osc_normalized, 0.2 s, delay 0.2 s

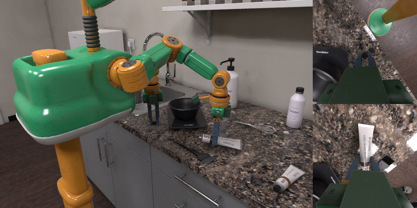R 362 -257 38, -2 4 -100, -84 -54 -1, 33. L 285 4 41, 1 -2 -100, -85 53 -2, 16. Camera -282 -721 493, 58 72 -37, 77 -64 -4

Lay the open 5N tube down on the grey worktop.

[-0.005, 0.003, -0.025, 0.000, 0.000, 0.000, 0.20, -0.006, 0.005, -0.033, 0.013, 0.002, -0.001, 0.63]
